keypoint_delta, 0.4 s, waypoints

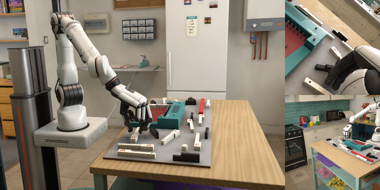R -41 386 1071, 0 100 0, 99 0 -16, 24, tips 21 44 177, 34 89 178, 9 89 178, -14 57 94, -30 56 84. Base. Camera 434, -1 22 97, 100 3 0

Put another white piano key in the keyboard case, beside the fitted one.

R500513500511500498487500502t500507500i500494500m500493500r500500500l501500499 B500500500
